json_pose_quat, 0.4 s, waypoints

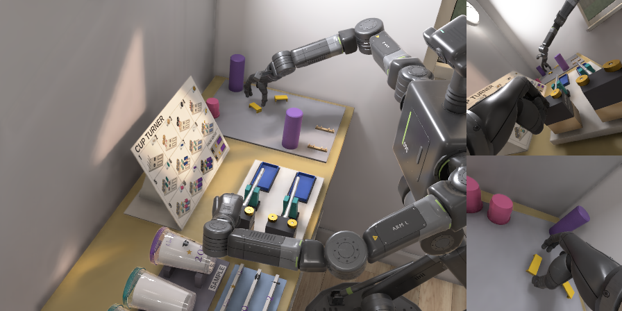R 416 -634 859, 0 0 -100, 59 -81 0, 65, tips 15 7 124, 24 87 125, 6 88 125, -10 40 66, -21 40 59. L 536 35 917, -16 -52 -84, 18 82 -55, 0, tips 21 -44 80, 17 -51 125, 6 -43 75, -10 -40 67, -22 -39 60. Base. Camera 669 1136 2029, -8 -77 -63, -100 6 6
{"right": {"position": [0.416, -0.634, 0.859], "rotation": [0.002, -0.951, -0.310, 0.001], "gripper": 0.065, "thumb": [0.015, 0.007, 0.124], "index": [0.024, 0.087, 0.125], "middle": [0.006, 0.088, 0.125], "ring": [-0.010, 0.040, 0.066], "little": [-0.021, 0.040, 0.059]}, "left": {"position": [0.536, 0.035, 0.917], "rotation": [0.050, -0.109, -0.952, 0.281], "gripper": 0.000, "thumb": [0.021, -0.044, 0.080], "index": [0.017, -0.051, 0.125], "middle": [0.006, -0.043, 0.075], "ring": [-0.010, -0.040, 0.067], "little": [-0.022, -0.039, 0.060]}, "base": [0.000, 0.000, 0.000]}

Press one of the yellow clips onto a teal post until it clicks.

{"right": {"position": [0.416, -0.634, 0.835], "rotation": [-0.002, -0.956, -0.294, 0.001], "gripper": 0.063, "thumb": [0.015, 0.008, 0.124], "middle": [0.006, 0.087, 0.125], "ring": [-0.010, 0.040, 0.067], "little": [-0.021, 0.039, 0.059]}, "left": {"position": [0.534, 0.034, 0.903], "rotation": [0.052, -0.106, -0.956, 0.270], "index": [0.016, -0.052, 0.125], "little": [-0.023, -0.039, 0.061]}}
